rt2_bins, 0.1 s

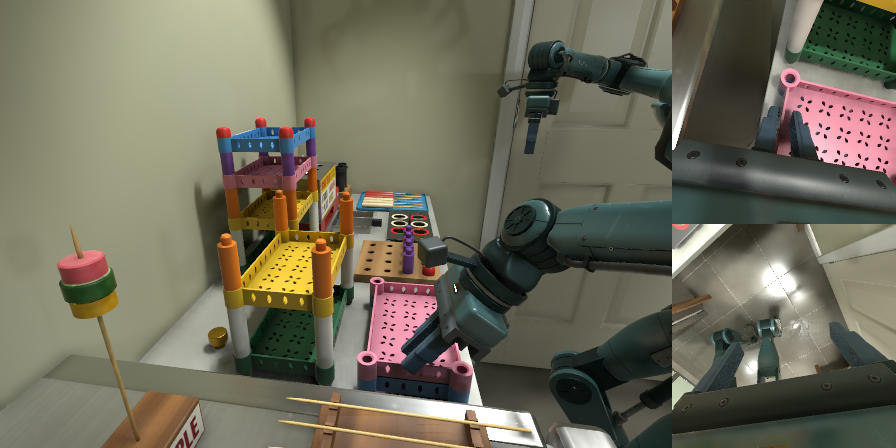R 347 -288 233, 0 0 -100, 0 -100 0, 110. L 436 398 64, 54 18 -82, 32 -95 0, 16. Base. Camera 348 751 379, 45 -82 -36, -88 -48 -2

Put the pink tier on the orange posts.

0 128 128 128 128 128 128 0 128 128 125 128 128 128 217 128 128 128
